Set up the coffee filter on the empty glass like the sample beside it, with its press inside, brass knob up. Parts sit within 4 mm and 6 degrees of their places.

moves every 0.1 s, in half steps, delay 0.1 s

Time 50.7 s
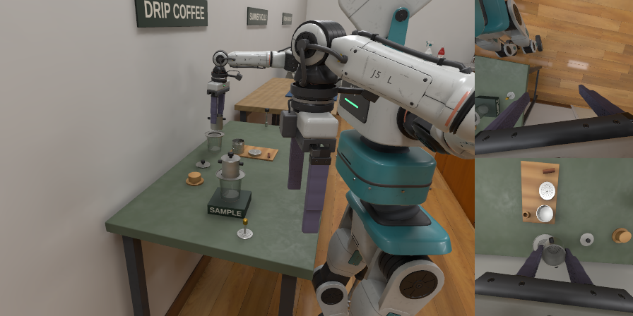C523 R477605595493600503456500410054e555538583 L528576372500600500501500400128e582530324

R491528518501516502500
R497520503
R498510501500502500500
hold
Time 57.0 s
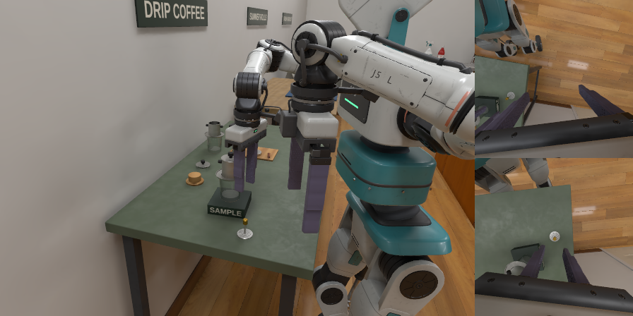C523 R506609441500600501446501416046e523531512 L528576372500600500501500400128e582530324

R500566500
R500538500
R500518500
R500508500
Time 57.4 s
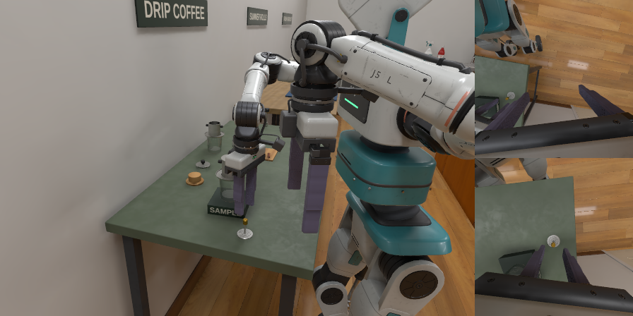C523 R506621441500600501446501416046e522536511 L528576372500600500501500400128e582530324

hold
hold
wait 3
R502510499
R504520501497500499500
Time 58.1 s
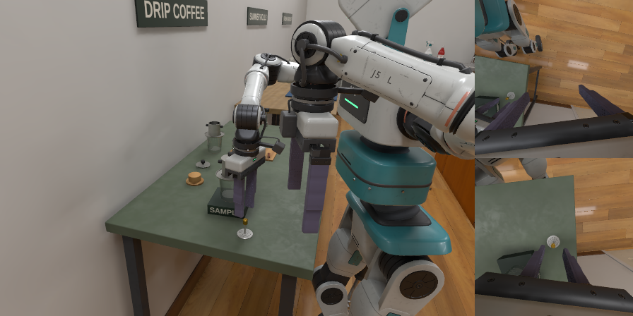C523 R506623441500600501446500416046e522537511 L528576372500600500501500400128e582530324

R504532501
R503538501
R502534499
R500526500
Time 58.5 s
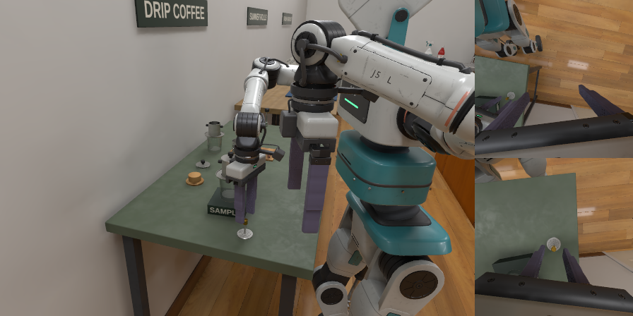C523 R507629441500600500447500416046e522540512 L528576372500600500501500400128e582530324

hold
R500504500
hold
hold
R502500499500498500461
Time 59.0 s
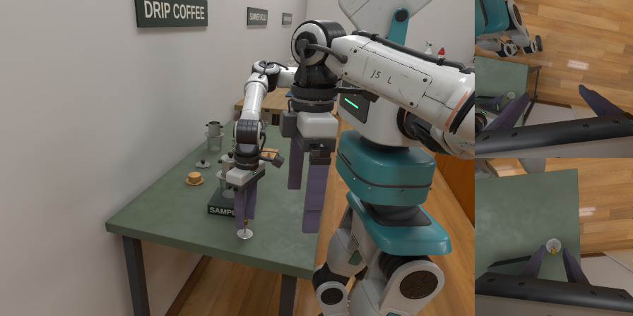C523 R507632441500600500446500416046e522542511 L528576372500600500501500400128e582530324

hold
R500500500500500500500
hold
hold
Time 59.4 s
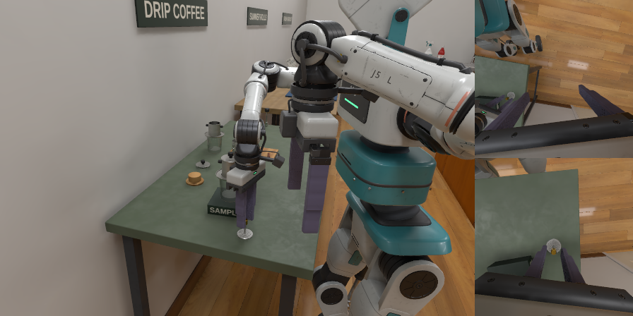C523 R507632441500600500447500415015e522542511 L528576372500600500501500400128e582530324

hold
R500496500
R500484500
R500464500
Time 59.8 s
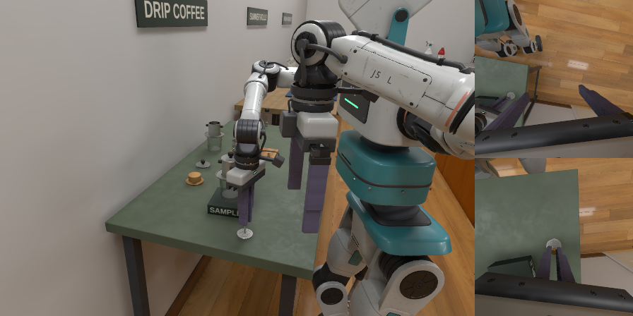C523 R507631441500600500447500415013e522541511 L528576372500600500501500400128e582530324

R500436500
R498410501500502500500e506444504
R500396500e509440508
R501392502500502500500e509448508
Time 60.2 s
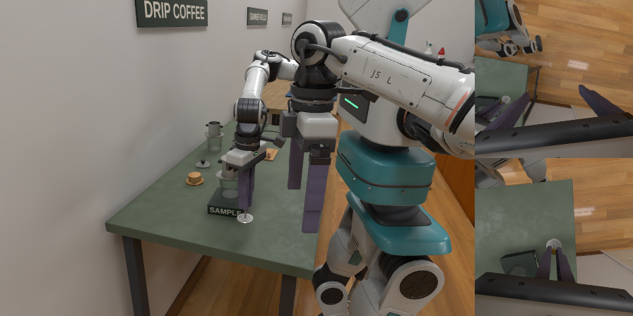C523 R507613441500600499446499416013e523531513 L528576372500600500501500400128e582531324

R501394508502502499500e512448511
R503396516
R507406535499502498500
R511418558500504500500
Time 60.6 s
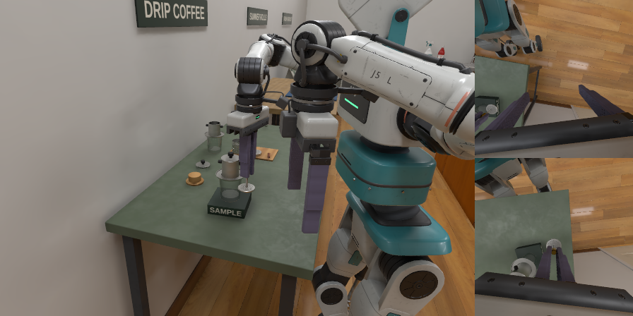C523 R508590445500600499445500416013e526520518 L528576372500600500501500400128e582530324

R514440580
R519464595501502497500
R519486603501502497500
R518498606502502499500e529498600
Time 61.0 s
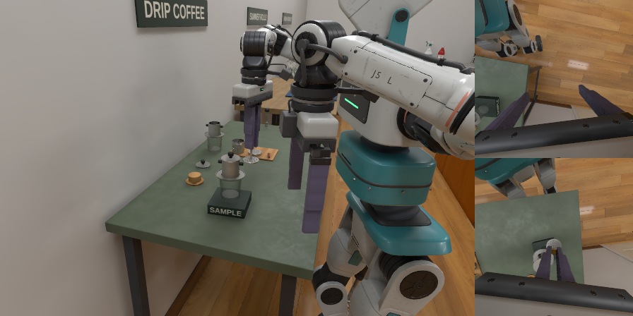C523 R511581461500600499443499418013e528516532 L528576372500600500501500400128e582531324

R520504607502502499500e536500598
R520506605501502497500
R520506605501502497500
R519506608502502499500
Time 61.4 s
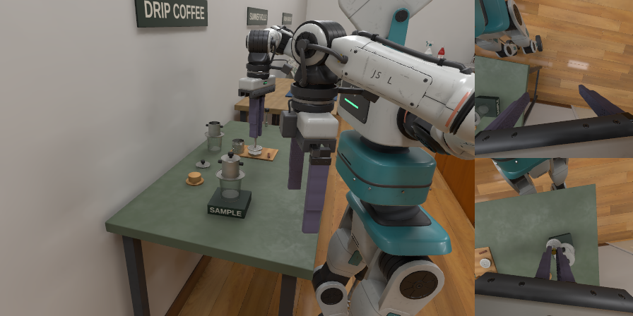C523 R515582484500600499442499418013e536517554 L528576372500600500501500400128e582531324

R519506608502502499500
R516506606502502499500e566520579
R510506606502502499500
R501506607502504499500
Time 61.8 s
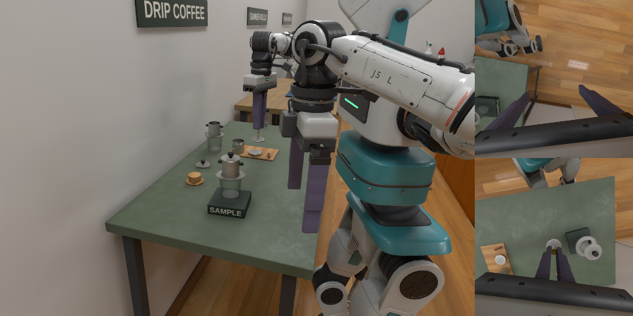C523 R519583508500600499441499419013e549522574 L528576372500600500501500400128e582530324

R491506606
R482506605
R473504604502502499500
R464504600
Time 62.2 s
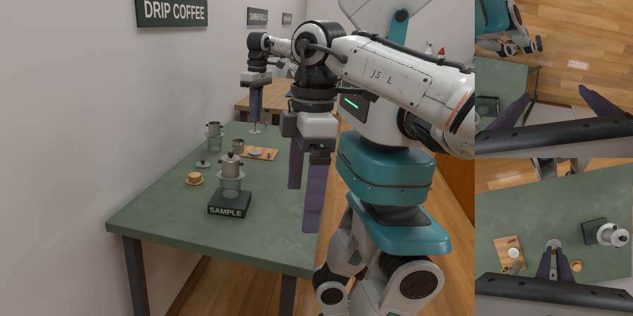C523 R516584531500600499440499420013e563529586 L528576372500600500501500400128e582530324

R454506597502502499500e523512513
R447506593503502501500e513504506
R441504591e500502500
R439504590503502501500e492498496
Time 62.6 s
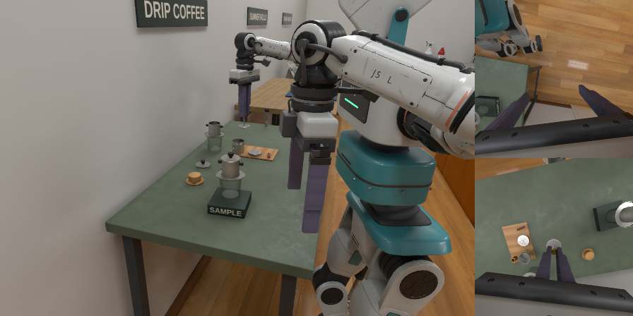C523 R505586554501600499439500421013e569533590 L528576372500600500501500400128e582531324

R437504590503504501500e485496492
R437504590
R439504590
R438504588501502502500
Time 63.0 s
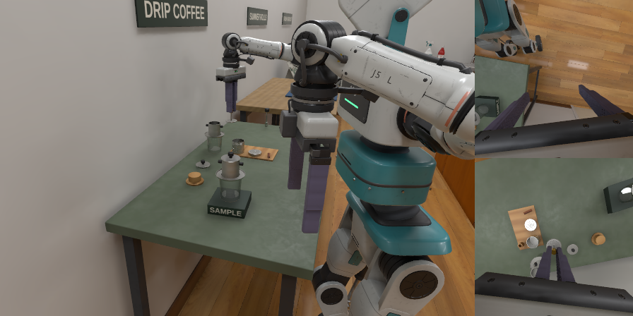C523 R492587574501600499437500422013e564532587 L528576372500600500501500400128e582530324

R436504588
R438506586503502503500
R445514575
R451522562503502501500
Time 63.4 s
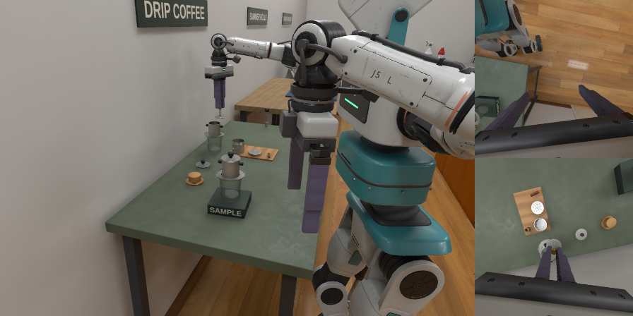C523 R481588591501600499436499423013e556532582 L528576372500600500501500400128e582530324

R463528546
R478530522
R489524506
R496514499
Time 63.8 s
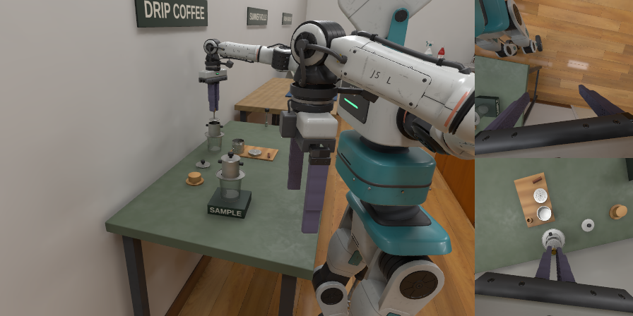C523 R475594599501600499435500424013e545534574 L528576372500600500501500400128e582530324

R497506499
hold
hold
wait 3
R503506501
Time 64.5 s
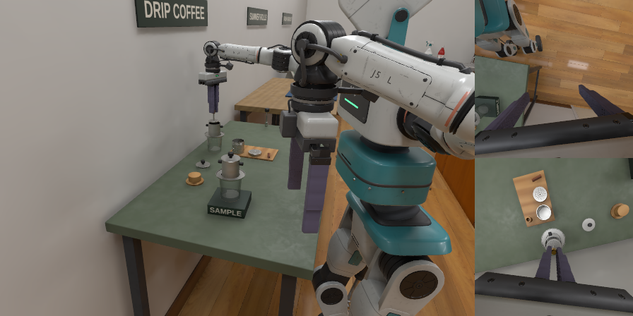C523 R475596599500600500435500424013e545535574 L528576372500600500501500400128e582530324

R504512501
R503518501
R500520500
R500526500
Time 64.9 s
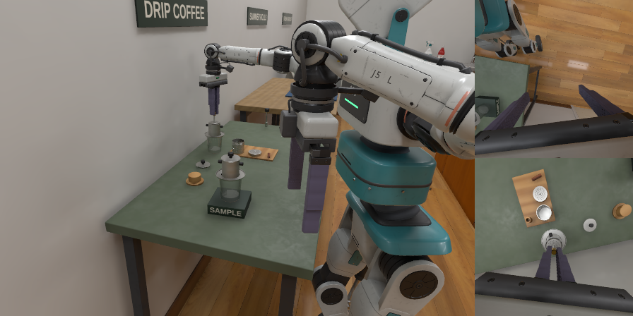C523 R476599599500600500435500424013e546537575 L528576372500600500501500400128e582530324

R500534500
R500540500e503508503
R500542500
R500534500
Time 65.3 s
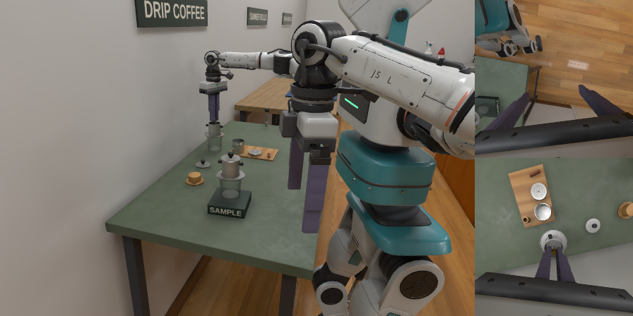C523 R475606599501600500435500424013e546538576 L528576372500600500501500400128e582530324

R500528500
R500518500
R500512500
R500506500
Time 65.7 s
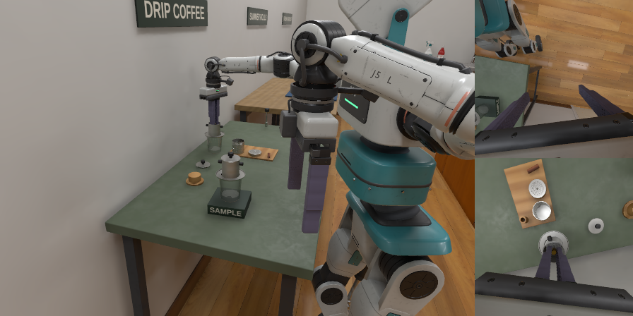C523 R476612599500600500435500424013e547541576 L528576372500600500501500400128e582530324

hold
hold
R498502501500500500510
R498502501500500500505
hold
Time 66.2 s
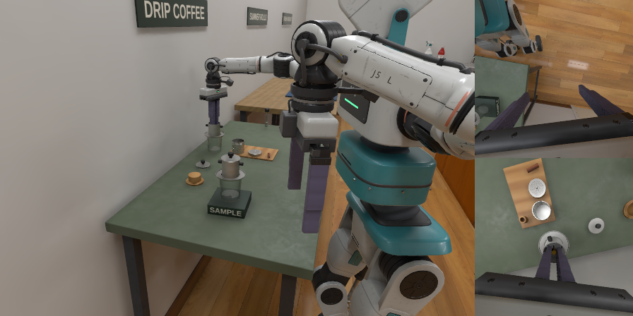C523 R475612599500600500435500424013e547541576 L528576372500600500501500400128e582530324

hold
R501500502
hold
R500496500
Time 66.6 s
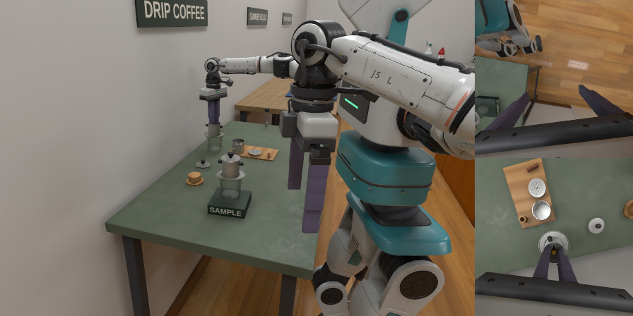C523 R475612599500600500435500424018e546541576 L528576372500600500501500400128e582530324

R500486500
R500472500
R500456500
R499448492503500501532
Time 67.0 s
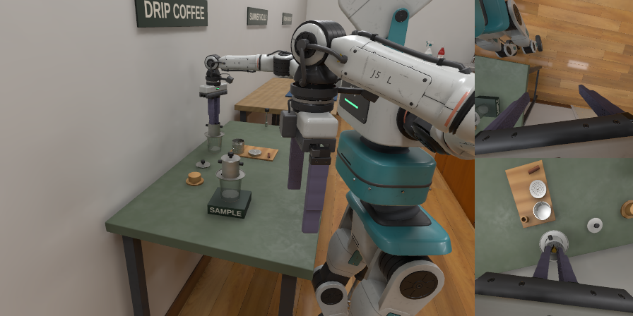C523 R475608600500600500435500424018e547540576 L528576372500600500501500400128e581530324

R491460459503498501500
R483480423503496501500
R476496403501496504500
R476506396501496504500
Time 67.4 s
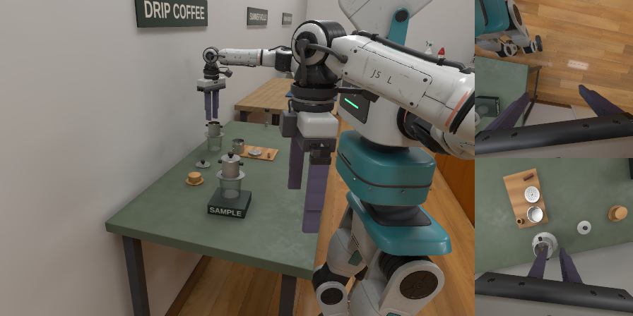C523 R472601585498600502437500422050e548535577 L528576372500600500501500400128e581530324

R479518397501494502500
R478530400501494502500
R480550414501496504500
R483570428501496504500
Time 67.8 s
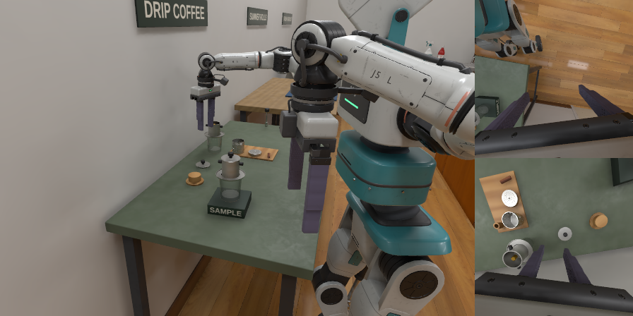C523 R467607564496600504440500420050e544537574 L528576372500600500501500400128e581530324

R489588453501494504500
R493592473501494504500e491528492
R497570491
R499542496501498502500
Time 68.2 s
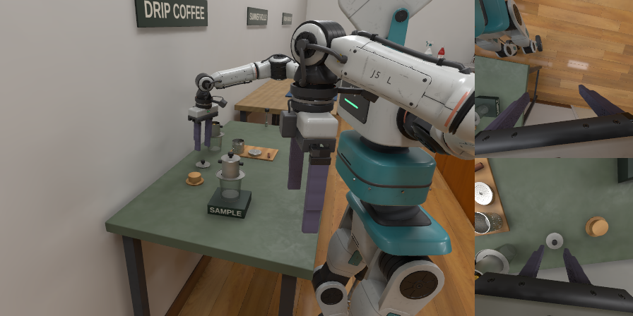C523 R466624557494600505443500418050e542542572 L528576372500600500501500400128e581530324

R500520500
R501510502
R499502503
hold
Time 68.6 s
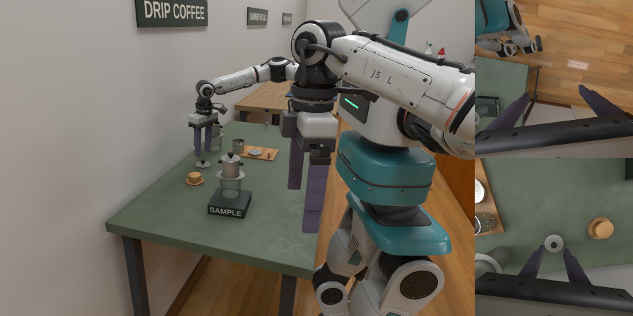C523 R466628557493600505443500418050e541544571 L528576372500600500501500400128e582530324

hold
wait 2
R500510500
R500522500
R500536500
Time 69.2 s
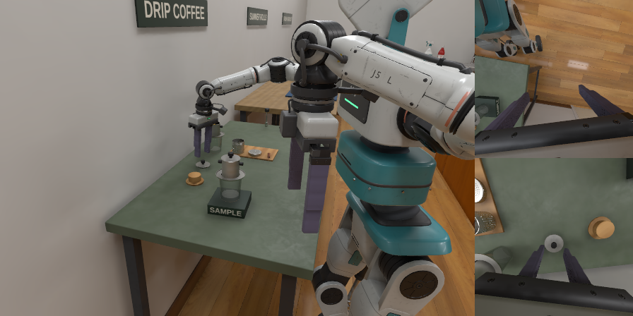C523 R466630557493600505443500418050e541545571 L528576372500600500501500400128e582530324

R500542500
R500536500
R499526498
R499514498
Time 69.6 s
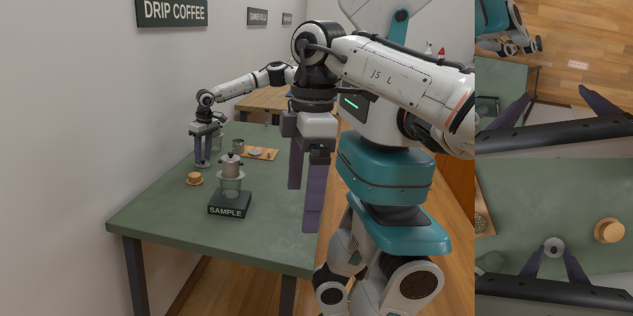C523 R465638557493600505443500418050e540549570 L528576372500600500501500400128e582530324

hold
hold
hold
R500500500500500500460
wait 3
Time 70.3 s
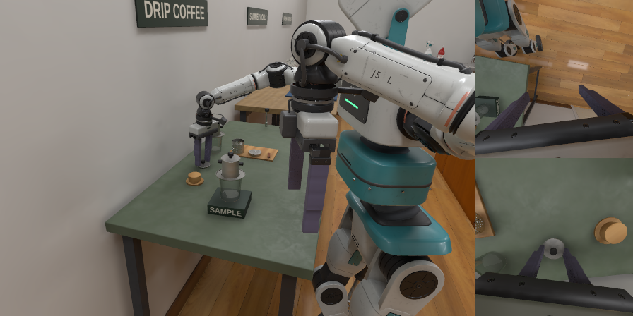C523 R466639557493600505443500418050e540549570 L528576372500600500501500400128e582530324

hold
hold
hold
hold
R500490500
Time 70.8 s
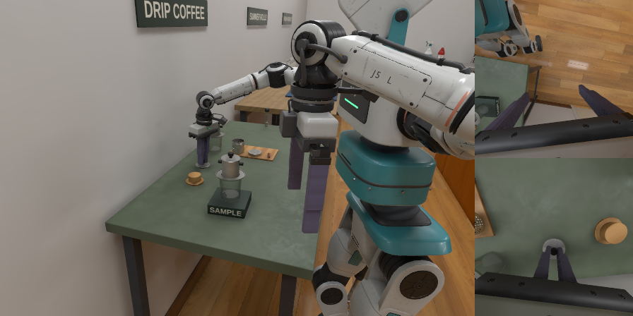C523 R466639557493600505443500418017e540549570 L528576372500600500501500400128e582530324

R500474500
R501448502
R501420502
R502404514
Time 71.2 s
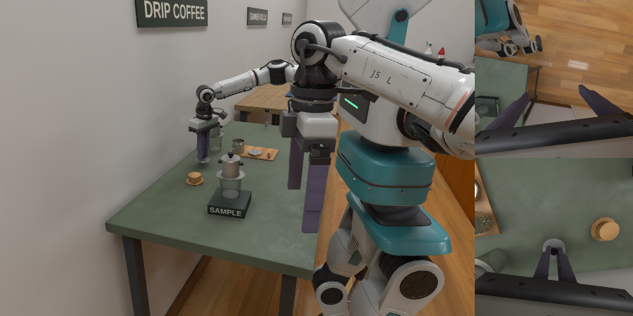C523 R466628557493600505443500418017e542545571 L528576372500600500501500400128e582530324

R509402533499500498500
R514412554
R518426574
R520436586
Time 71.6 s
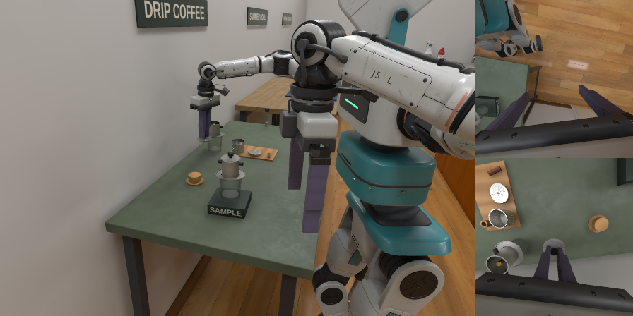C523 R468609568493600504443500418017e547538576 L528576372500600500501500400128e581530324

R521438588
R520438586500500500500e521476514
R519440589
R520464586
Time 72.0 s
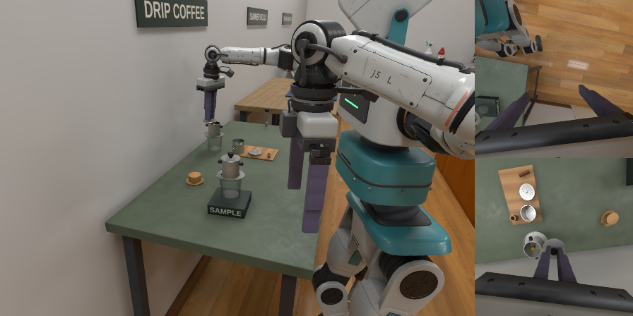C523 R473595587493600504443499418017e552533580 L528576372500600500501500400128e582530324

R517506578
R512534555
R504538526
R502528506
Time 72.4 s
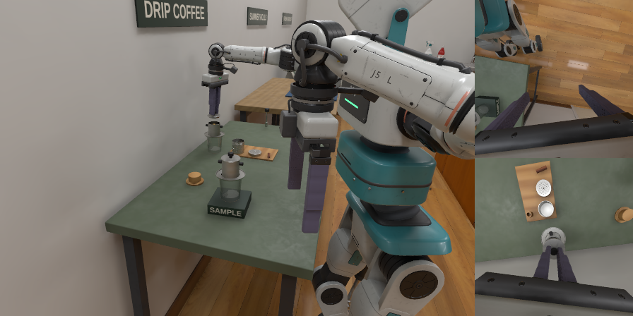C523 R475599600494600504443500418017e553536581 L528576372500600500501500400128e582530324

R500516500
hold
R500502500
hold
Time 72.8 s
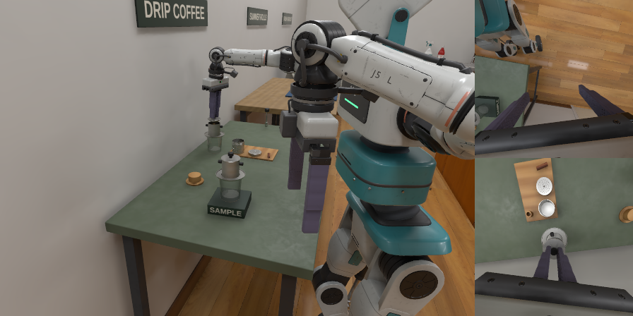C523 R475601600494600504443500418017e553537581 L528576372500600500501500400128e582530324

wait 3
R500502500
R500508500
R500512500
R498512501
R498510501
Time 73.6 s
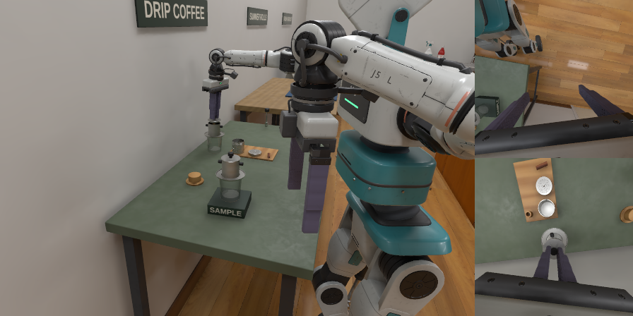C523 R475603600494600504443500418017e553537581 L528576372500600500501500400128e582530324

R500510500
R502510499
R500510500
R500508500
